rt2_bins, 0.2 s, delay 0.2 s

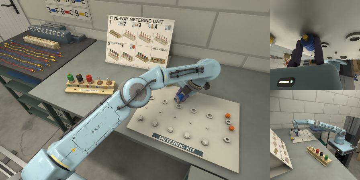R 660 -291 30, -10 31 -94, -57 -80 -21, 29. Base. Camera 118 -313 599, 63 33 -70, 42 -91 -5

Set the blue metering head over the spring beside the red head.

0 127 133 152 132 123 133 183 128 128 128
